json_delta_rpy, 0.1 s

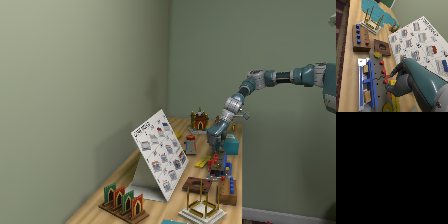R 583 -66 108, 0 0 -100, 81 58 0, 11, tips 15 28 124, 15 65 125, 6 43 74, -10 40 66, -22 39 60. Base. Camera 878 1292 617, -4 -97 -24, -100 3 3

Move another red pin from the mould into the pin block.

{"arm": {"position": {"x": -0.1, "y": 0.0, "z": -6.0}}}
